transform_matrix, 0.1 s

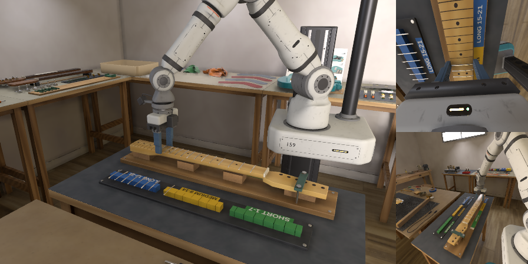R 365 -435 70, 0 -1 -100, -99 13 0, 54. Base. Camera 1168 -18 456, -88 -32 -35, -35 94 0
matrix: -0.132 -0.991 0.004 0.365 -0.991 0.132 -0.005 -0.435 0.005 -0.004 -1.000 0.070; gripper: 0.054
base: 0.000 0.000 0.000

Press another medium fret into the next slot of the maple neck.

matrix: -0.140 -0.990 0.001 0.364 -0.990 0.140 -0.008 -0.433 0.008 -0.002 -1.000 0.061; gripper: 0.044
